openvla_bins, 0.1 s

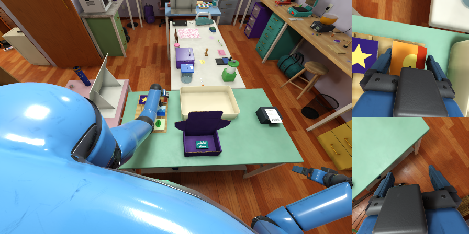R 620 270 617, 20 19 96, 88 39 -26, 94. L -116 -170 1064, 6 4 100, 100 0 -6, 93. Base. Head 28 56. Camera 838, 0 -56 -83

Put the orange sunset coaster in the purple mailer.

128 128 128 128 128 128 255 124 133 114 120 121 132 228 128 128 128 128 128
